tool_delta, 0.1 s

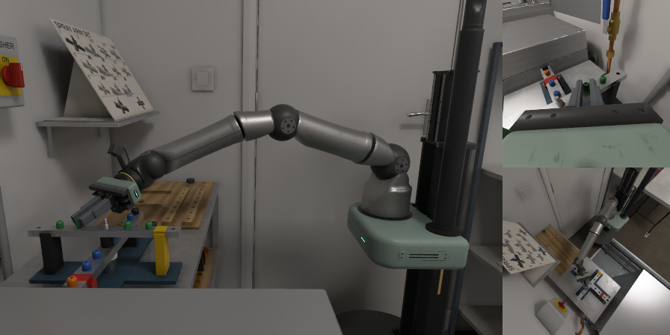R -353 277 703, -46 34 -82, -87 0 49, 12. Base. Camera 403, 0 23 97, 100 -1 0

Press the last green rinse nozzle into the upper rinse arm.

R487500504500498501488 B500500500
